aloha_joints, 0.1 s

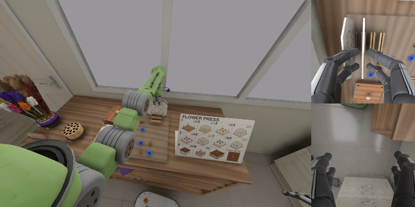R joints 67 -27 95 46 115 153 36, 236 -553 153, 0 0 -100, 98 22 0, 126, tips 18 -74 147, 18 74 147, -18 74 147, -18 -74 147. L joints -3 62 27 5 41 -119 51, 696 159 180, -4 0 -100, -99 -12 4, 16, tips 18 16 147, 18 -16 147, -18 -16 146, -18 16 147. Torso joints 761. Base. Camera 113 19 752, 69 18 -70, 25 -97 0
[-0.060, 1.088, 0.478, 0.084, 0.710, -2.079, 0.885, 0.13, 0.018, 0.016, 0.147, 0.018, -0.016, 0.147, -0.018, -0.016, 0.146, -0.018, 0.016, 0.147, 1.162, -0.465, 1.662, 0.808, 2.016, 2.676, 0.630, 1.00, 0.018, -0.074, 0.147, 0.018, 0.074, 0.147, -0.018, 0.074, 0.147, -0.018, -0.074, 0.147, 0.761, 0.000, 0.000, 0.000]

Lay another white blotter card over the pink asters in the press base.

[-0.060, 1.088, 0.478, 0.085, 0.710, -2.079, 0.885, 0.05, 0.018, 0.011, 0.147, 0.018, -0.011, 0.147, -0.018, -0.011, 0.146, -0.018, 0.011, 0.147, 1.162, -0.465, 1.662, 0.808, 2.016, 2.676, 0.630, 1.00, 0.018, -0.074, 0.147, 0.018, 0.074, 0.147, -0.018, 0.074, 0.147, -0.018, -0.074, 0.147, 0.761, 0.000, 0.000, 0.000]
